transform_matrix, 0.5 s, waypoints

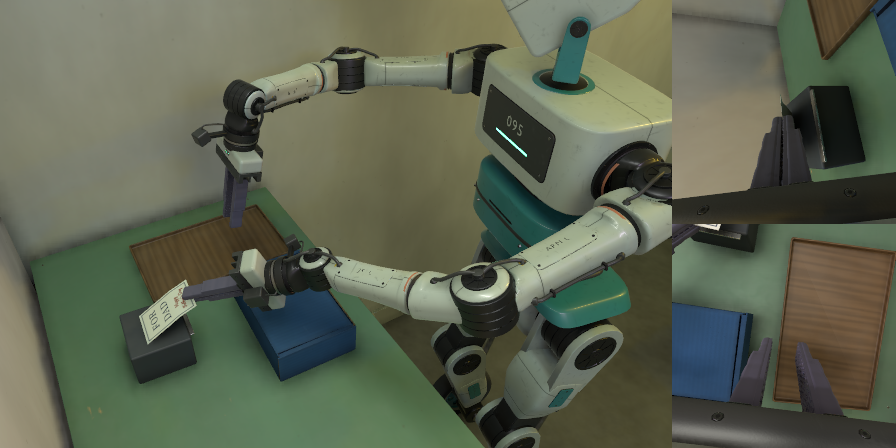R 632 -219 163, 21 4 -98, 18 -98 0, 29. L 743 -53 130, 86 -39 -34, -39 -5 -92, 0. Base. Camera 722 734 895, -25 -74 -63, -95 32 0
right matrix: 0.962 0.178 0.207 0.632 0.174 -0.984 0.037 -0.219 0.210 0.000 -0.978 0.163; gripper: 0.029
left matrix: -0.340 -0.390 0.856 0.743 -0.920 -0.049 -0.388 -0.053 0.193 -0.920 -0.342 0.130; gripper: 0.000
base: 0.000 0.000 0.000

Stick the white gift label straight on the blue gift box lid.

right matrix: 0.962 0.178 0.207 0.632 0.174 -0.984 0.038 -0.218 0.210 -0.001 -0.978 0.163
left matrix: -0.358 -0.166 0.919 0.673 -0.930 -0.027 -0.367 -0.043 0.085 -0.986 -0.144 0.153
